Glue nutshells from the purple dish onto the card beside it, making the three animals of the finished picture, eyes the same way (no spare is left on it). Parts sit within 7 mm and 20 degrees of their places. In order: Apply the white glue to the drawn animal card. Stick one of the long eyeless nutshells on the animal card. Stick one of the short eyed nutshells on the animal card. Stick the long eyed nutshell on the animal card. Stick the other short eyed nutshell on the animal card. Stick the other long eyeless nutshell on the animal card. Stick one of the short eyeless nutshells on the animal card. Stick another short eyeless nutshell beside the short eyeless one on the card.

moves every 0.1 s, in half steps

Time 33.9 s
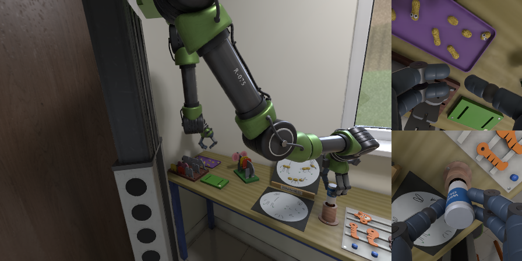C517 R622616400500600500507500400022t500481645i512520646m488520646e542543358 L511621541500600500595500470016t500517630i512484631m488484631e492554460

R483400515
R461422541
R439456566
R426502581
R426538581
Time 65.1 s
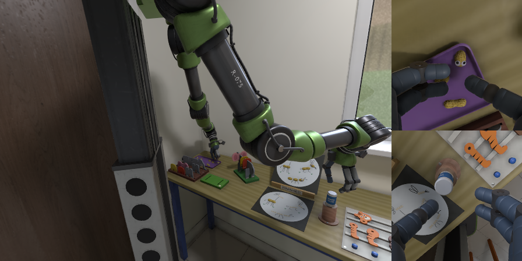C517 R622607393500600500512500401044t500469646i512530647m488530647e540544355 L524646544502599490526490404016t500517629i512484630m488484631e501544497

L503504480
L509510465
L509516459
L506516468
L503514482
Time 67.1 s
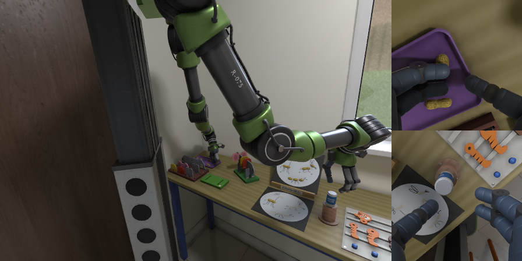C517 R622607393500600500512500401044t500469646i512530647m488530647e540544355 L521650537503599490526490404016t500517629i512484630m488484631e499548489

L475500484
L477500484
L477500486
L483494489
L488488493502500500500
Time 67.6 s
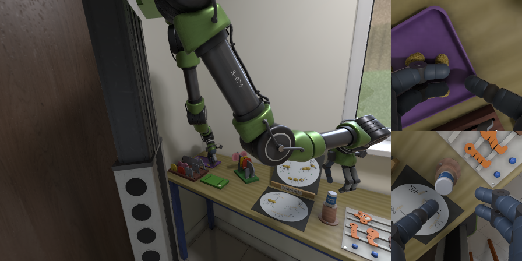C517 R622607394500600500512500401044t500469646i512530647m488530647e540544355 L517649534503599490526490404016t500517629i512484631m488484631e497549486

L498482504512504503500
L505478514520508505500i500501500
L512482523520512505500i500501499
L514488529514512503500
L510494523
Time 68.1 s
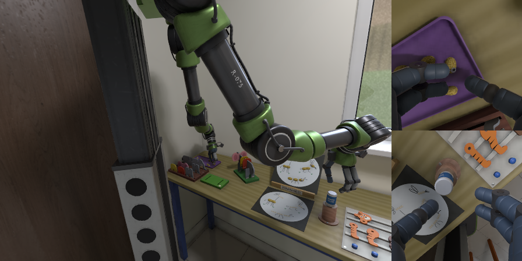C517 R622607393500600500512500401044t500469646i512530647m488530647e540544355 L519646538500600499521499402016t500517629i512484631m488484631e497551481

L507496517
hold
hold
hold
hold
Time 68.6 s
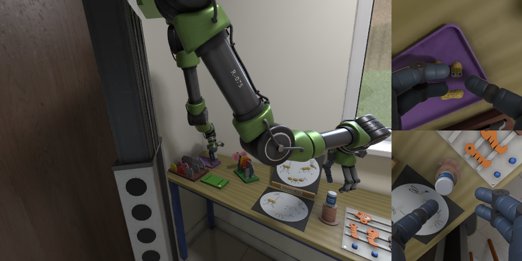C517 R622607394500600500512500401044t500469646i512530647m488530647e540544355 L520646540500600500520500402016t500517629i512484631m488484631e498550483

hold
L498510500500494500500
L498518502500490500500
L498524502500490500500
L498522500
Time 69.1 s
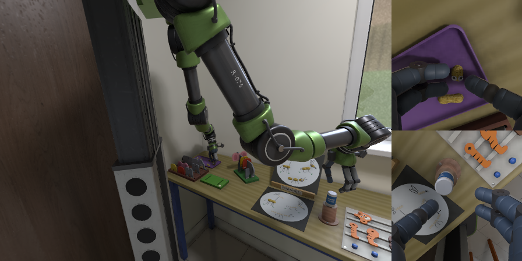C517 R622607394500600500512500401044t500469646i512530647m488530647e540544355 L520649540500600500524500403016t500517629i512484631m488484631e498549484

L498518498
L498512498
hold
hold
L498500498
hold
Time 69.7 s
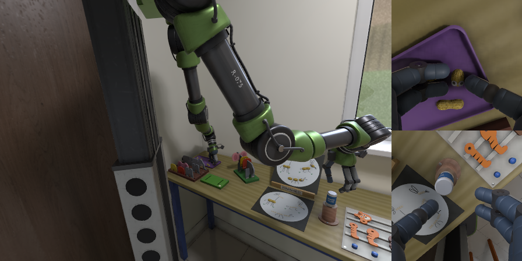C517 R622607394500600500512500401044t500469646i512530647m488530647e540544355 L519651540500600500524500403016t500517629i512484631m488484631e499549486

hold
Lt500495501i500505500m500505500
Lt500495501
Lt500495500i500505500m500505500
Lt500494500i500505500m500506500
Lt500494500i500505500m500506500
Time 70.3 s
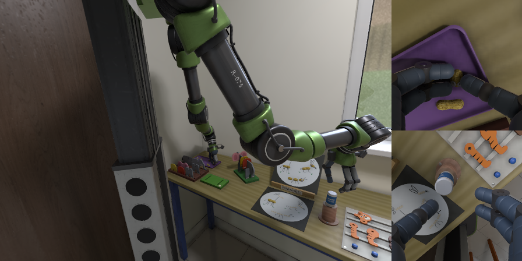C517 R622607394500600500512500401044t500469646i512530647m488530647e540544355 L520651540500600500524500403006t500512630i512489631m488489631e499549486

Lt500500499i500505499m500500499
Lt500498499i500503500m500502499
Lt500496497i500501499m500504497
Lm500505498
Li500500499
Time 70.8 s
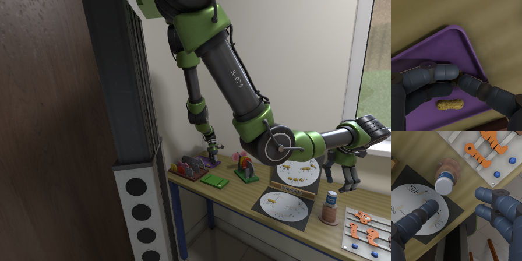C517 R622607394500600500512500401044t500469646i512530647m488530647e540544355 L520651540500600500524500403001t500510629i512493630m488489631e499549486

hold
hold
L498496498
L500490498
L500482498
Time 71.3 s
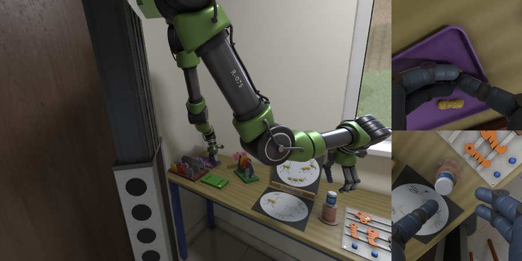C517 R622607394500600500512500401044t500469646i512530647m488530647e540544355 L520651540500600500524500403000t500509629i512494630m488490631e499549486

L500474498
L498472498
hold
L498488498
hold
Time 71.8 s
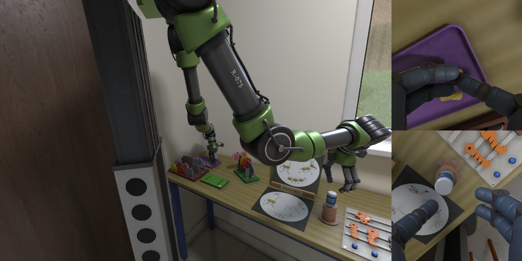C517 R622607394500600500512500401044t500469646i512530647m488530647e540544355 L520647540500600500524500403000t500509629i512494630m488490631e498550483

hold
hold
hold
L505476482508502497500
L513452465519510493500
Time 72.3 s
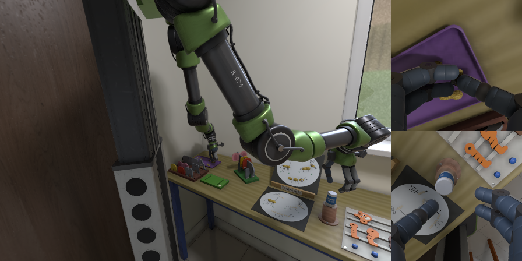C517 R622607394500600500512500401044t500469646i512530647m488530647e540544355 L520646539500600501524501403000t500509629i512494630m488490631e498550482

L522418441531528490500
L530390422539546489500
L539366406545572491500
L544352395549596493500
L556350386550614498500
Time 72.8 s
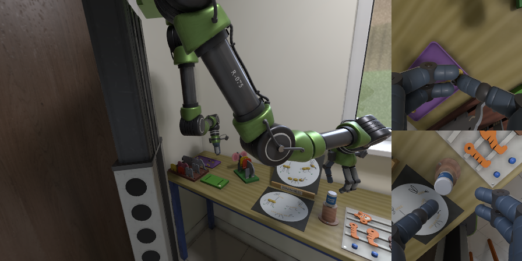C517 R622607393500600500512500401044t500469646i512530647m488530647e540544355 L527624525512596525487526404000t500509629i512494630m488490631e491554452

L567356380550624500500
L587384374544628503500
L607418369534630506500
L618452360525630510500t500498500m500504498
L621478350519630511500
